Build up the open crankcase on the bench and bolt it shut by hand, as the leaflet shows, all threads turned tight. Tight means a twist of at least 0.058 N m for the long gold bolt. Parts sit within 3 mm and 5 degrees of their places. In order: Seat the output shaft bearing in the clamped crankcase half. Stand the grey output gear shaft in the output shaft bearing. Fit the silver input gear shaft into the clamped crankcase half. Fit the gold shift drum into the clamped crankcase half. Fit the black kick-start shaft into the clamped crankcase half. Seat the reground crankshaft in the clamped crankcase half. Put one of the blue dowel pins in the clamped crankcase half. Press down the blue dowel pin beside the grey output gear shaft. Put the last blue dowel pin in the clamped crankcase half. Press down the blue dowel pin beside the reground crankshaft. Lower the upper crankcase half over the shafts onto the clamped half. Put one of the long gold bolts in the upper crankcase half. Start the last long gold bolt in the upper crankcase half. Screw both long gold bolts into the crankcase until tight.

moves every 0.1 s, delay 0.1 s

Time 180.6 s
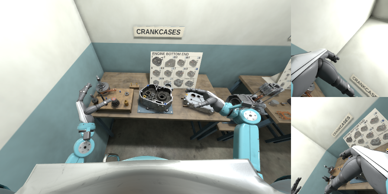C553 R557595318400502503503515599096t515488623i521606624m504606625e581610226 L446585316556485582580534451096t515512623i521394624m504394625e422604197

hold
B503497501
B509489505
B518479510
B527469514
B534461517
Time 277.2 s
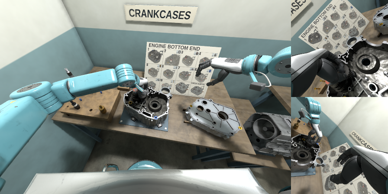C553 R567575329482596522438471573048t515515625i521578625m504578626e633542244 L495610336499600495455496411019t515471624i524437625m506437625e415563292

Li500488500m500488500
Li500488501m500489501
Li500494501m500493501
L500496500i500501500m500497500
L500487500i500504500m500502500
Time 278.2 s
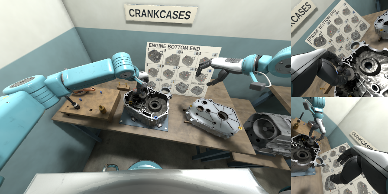C553 R567575329482596522438471573048t515515625i521578625m504578626e633542244 L495598336499600495455496411037t515479624i524428625m506427625e415558293

L497477498504499497500
L493482497508498496500
L491487495512496495500e481499493
L489490493514494494500
L488491493515492493500
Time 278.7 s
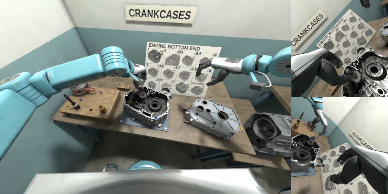C553 R567575329482596522438471573048t515515625i521578625m504578626e633542244 L492588335506599509459511409036t515479624i524428625m506427625e410554292

L486492493514491493500
L484493492512489494500
L480494491510487495500
L477494490507485495500
L472496490505484496500
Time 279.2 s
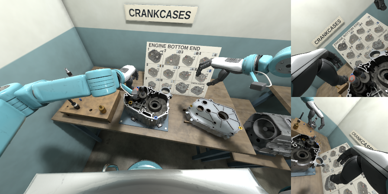C553 R567575329481596522438471573048t515515625i521578625m504578626e633542243 L484583332512593533480535409036t515479624i524428625m506427625e401559286

L468498489503483497500e488503490
L464502488502482498500e486501489
L459506487500482498500
L455511486497484499500
L453514486493486500500
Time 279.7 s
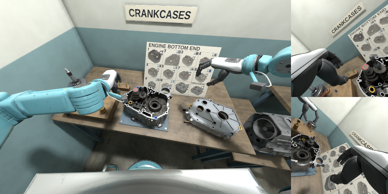C553 R567575329481596522438471573048t515515625i521578625m504578626e633542244 L467584327507591540508539409036t515479624i524428625m506427625e393562279

L454519487489489501500
L455524489487491501500e472491471
L460529490487494501500e475490471
L468532492489497500500
L478530495492499500500
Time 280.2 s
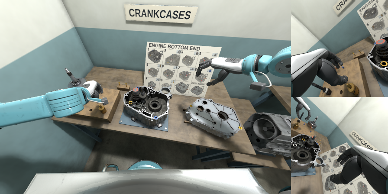C553 R567575329481596522438471573048t515515625i521578625m504578626e633542244 L441596319500598522526521406036t515479624i524428625m506427625e379559265

L488523497495500500500
L496514499
L499506500
L500502500
hold
